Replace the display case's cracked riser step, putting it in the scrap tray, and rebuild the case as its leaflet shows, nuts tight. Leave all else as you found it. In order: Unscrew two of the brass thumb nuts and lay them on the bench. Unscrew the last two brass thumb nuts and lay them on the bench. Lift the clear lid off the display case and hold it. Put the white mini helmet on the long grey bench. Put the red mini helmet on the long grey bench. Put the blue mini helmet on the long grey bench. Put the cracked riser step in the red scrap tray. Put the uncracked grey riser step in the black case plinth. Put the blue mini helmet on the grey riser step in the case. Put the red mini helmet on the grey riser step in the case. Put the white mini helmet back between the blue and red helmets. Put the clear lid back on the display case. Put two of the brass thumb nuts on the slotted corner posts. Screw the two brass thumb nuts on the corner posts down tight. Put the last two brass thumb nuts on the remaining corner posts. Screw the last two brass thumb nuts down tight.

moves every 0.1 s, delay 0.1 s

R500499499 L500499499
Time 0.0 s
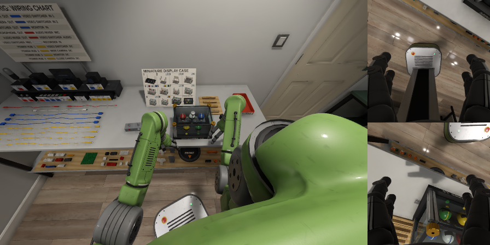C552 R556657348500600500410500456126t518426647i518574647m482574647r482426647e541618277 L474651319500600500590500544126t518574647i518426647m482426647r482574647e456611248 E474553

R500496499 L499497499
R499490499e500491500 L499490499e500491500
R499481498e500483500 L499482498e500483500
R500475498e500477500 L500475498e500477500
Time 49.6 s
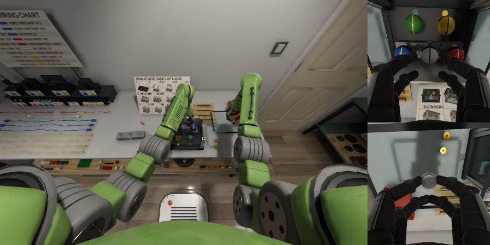C555 R579650368499600500400499500020t518483645i518519646m482505641r482496641e562605295 L501671369499600499400499500038t518527647i518473646m482473646r482527646e472615298 E500555

R516497499 L497527499
L498518498
R500497499 L498510498
L498504498
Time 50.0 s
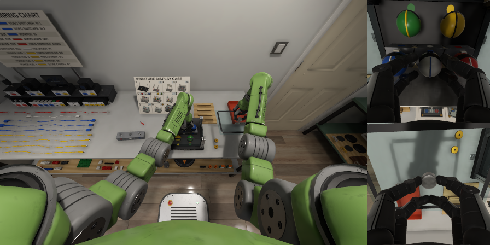C555 R586650368499600500400499500020t518483645i518519646m482505641r482496641e564605295 L501681369500600500400500500038t518527647i518473646m482473646r482527646e471618297 E500555

L498501499
hold
hold
hold
R499498498
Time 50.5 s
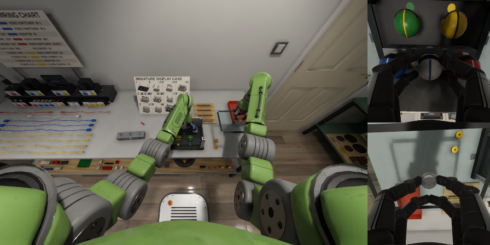C555 R586650368500600500400500500020t518483645i518519646m482505641r482496641e564605295 L501682369500600500400500500038t518527647i518473646m482473646r482527646e471618297 E500555

L498499498
L497498498
hold
L498499499
hold
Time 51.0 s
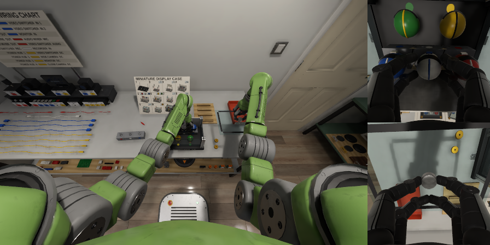C555 R586650368500600500400500500020t518483645i518519646m482505641r482496641e564605295 L500682369500600500400500500038t518527647i518473646m482473646r482527646e471618297 E500555

hold
Lt500494499i500505500m500505500r500496500
Lt500489499i500510500m500510500r500490500
Lt500489500i500512500m500512500r500489500
Lt500499499i500502499m500502499r500499499
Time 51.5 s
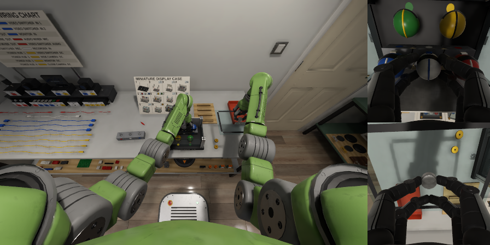C555 R586650368500600500400500500020t518483645i518519646m482505641r482496641e564605295 L500682369500600500400500500027t518521647i518478647m482478647r482522647e471618297 E500555

Lt500495497i500509496m500509496r500493497
L499499499t500490495i500516493m500516493r500485494
L499494499t500487495i500518493m500518493r500482493
L499486499
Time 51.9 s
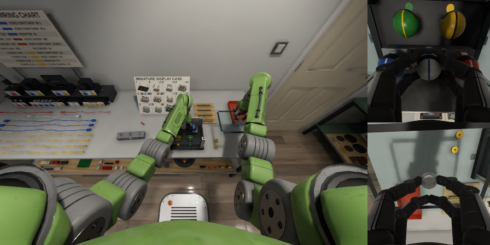C555 R586650368500600500400500500020t518483645i518519646m482505641r482496641e564605295 L500682369500600500400500500025t518520646i518480646m482479646r482522646e471618297 E500555

L499471499
L499458498
L498448499
L497447499
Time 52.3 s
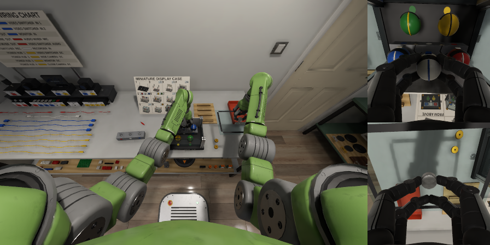C555 R586650368500600500400500500020t518483645i518519646m482505641r482496641e564605295 L500669369500600500400500500024t518520646i518480646m482479646r482521646e471613297 E500555

L490458499
L481472499
L468486499
L456494499
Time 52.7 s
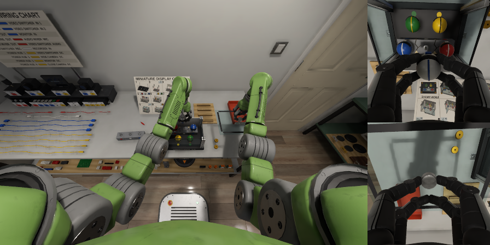C555 R586650368499600500400499500020t518483645i518519646m482505641r482496641e564605295 L495653369500600501400500500024t518520646i518480646m482479646r482521646e468608298 E500555

L444499498
L436499498
Rt501535479i499450464m500467475r500533475 L434501498
L435505498
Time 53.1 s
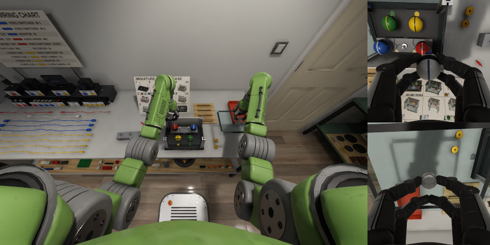C555 R586650368500600500400500500020t518483645i518519646m482505641r482496641e564605295 L472653369501600500400501500024t518520646i518480646m482479646r482521646e457610294 E500555

L442518499
L451531499
L465545498
L478553498
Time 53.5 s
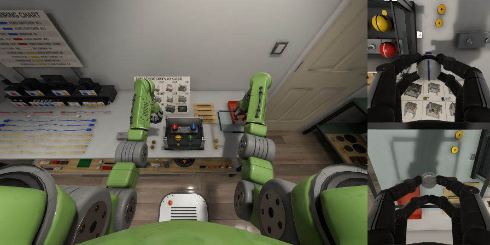C555 R586650368500600500400500500019t519483645i518519646m482505641r482496641e564605295 L450663369501600500400501500024t518520646i518480646m482480646r482521646e449616293 E500555

L489555499
L496552499
L500546499
L501540498
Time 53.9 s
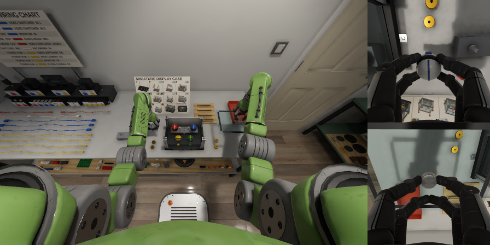C555 R586650368500600500400500500019t519483645i518519646m482505641r482496641e564605295 L445685369500600499400500500024t518520646i518480646m482480646r482521645e448624292 E500555

L501531498
L501523499
L501514500
L500509499
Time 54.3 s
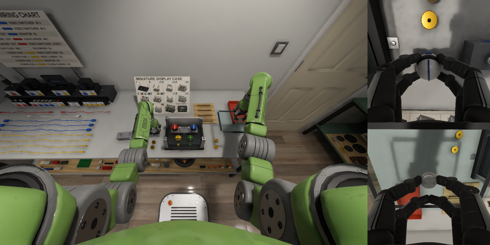C555 R586650368500600500400500500019t519483645i518519646m482505641r482496641e564605295 L445697369500600499400500500024t518520646i518480646m482480646r482521645e448626292 E500555

hold
hold
hold
hold
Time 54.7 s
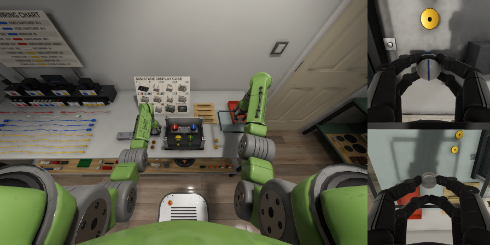C555 R586650368500600500400500500019t519483645i518519646m482505641r482496641e564605295 L445699369500600500400500500024t518520645i518480646m482480646r482521645e448627292 E500555

L500499499
hold
L501499499
hold
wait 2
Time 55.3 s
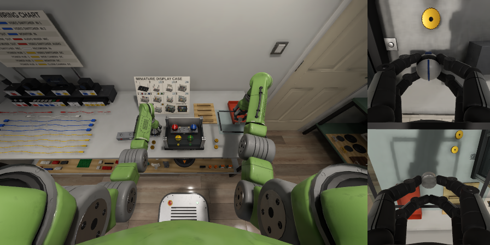C555 R586650368500600500400500500019t519483645i518519646m482505641r482496641e564605295 L446699369500600500400500500027t519521646i518479646m482478646r482523646e448627292 E500555

Lt500494498i500509497m500509497r500491497
Lt500501500i500501500m500501500r500499500
Li500499500m500499500r500501500
Lt500501500i500499500m500499500r500501500
L499495499t500502500i500498500m500498500r500502500
L500487499t500503500i500498500m500498500r500502500
L500472499t500506500i500493500m500493500r500507500
Rt499535479i501450464 L500459498t500506500r500505500
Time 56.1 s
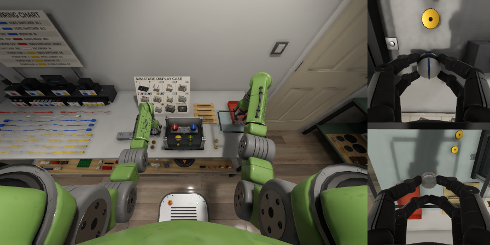C555 R586650368500600500400500500019t519483645i518519646m482505641r482496641e564605295 L446696369500600500400500500032t519524646i518476646m482476646r482525646e449626291 E500555

Ri501450464 L500446498
Ri501450464 L501439499
Ri502450464 L508437499499500502500t500501501r500501501
Ri502450464 L516440499499500504500
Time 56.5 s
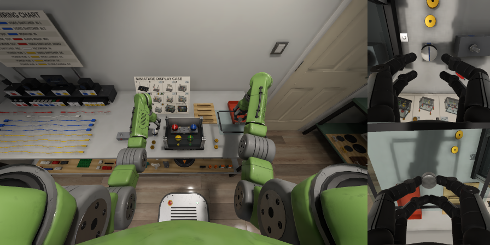C555 R586650368500600500400500500019t518483645i518519646m482505641r482496641e564605295 L446673369500600501400500500043t519529646i518471646m482470646r482529646e449619292 E500555

Ri502450464 L530452499499500508500
Ri502450464 L542466499499500511500
Ri502450464 L553481499499500513500
Ri502450464 L558491499499500514500
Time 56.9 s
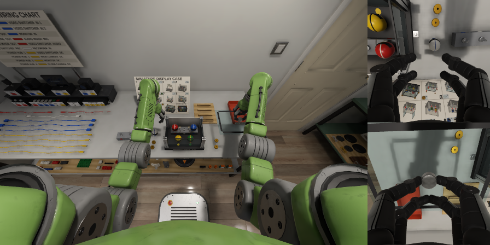C555 R586650368500600500400500500019t518483645i518519646m482505641r482496641e564605295 L460656369487599501401487500044t519530647i518470646m482470646r482530647e459611295 E500555

Ri502450464 L555498498499500514500
Ri502450464 L547501499500500512500
Ri502450464 L533508499500500508500
Ri502450464 L520516498500500505500
